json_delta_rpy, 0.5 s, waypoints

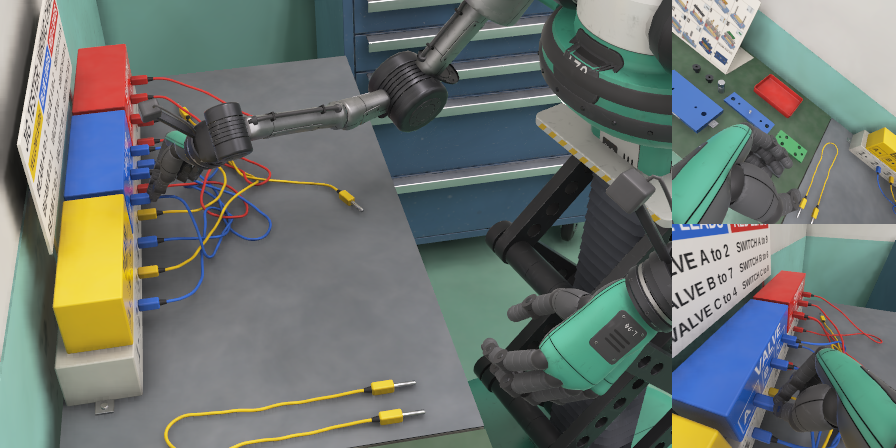R 592 -343 120, 53 -17 -83, -30 -95 0, 0, tips 13 41 125, 17 51 125, 6 44 67, -10 42 60, -21 41 54. L 418 305 319, 15 -81 -56, -82 -42 40, 25, tips 15 -26 124, 21 -67 126, 4 -67 125, -12 -68 122, -27 -69 109. Base. Camera 805 795 939, -32 -71 -62, -90 43 -3

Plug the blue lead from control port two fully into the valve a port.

{"right": {"position": {"x": -1.5, "y": 0.6, "z": 0.3}, "rotation": {"roll": 0.5, "pitch": 0.0, "yaw": -0.1}, "thumb": {"thumb_x": 2.5, "thumb_y": -4.4, "thumb_z": -1.1}, "index": {"index_x": 0.4, "index_y": 2.1, "index_z": -1.4}, "middle": {"middle_x": 0.0, "middle_y": -0.2, "middle_z": 3.2}, "ring": {"ring_x": 0.0, "ring_y": -1.3, "ring_z": 2.4}, "little": {"little_x": 0.4, "little_y": -2.0, "little_z": 1.6}}, "left": {"position": {"x": 3.7, "y": -1.4, "z": -1.2}, "rotation": {"roll": 0.1, "pitch": 0.2, "yaw": 0.0}, "grip": 0.27, "middle": {"middle_x": 0.0, "middle_y": -0.5, "middle_z": 0.0}, "ring": {"ring_x": 0.0, "ring_y": 0.1, "ring_z": 0.0}, "little": {"little_x": 0.1, "little_y": -0.4, "little_z": 0.0}}, "base": {"forward": 0.4, "left": -0.1, "turn_left": 0.1}}
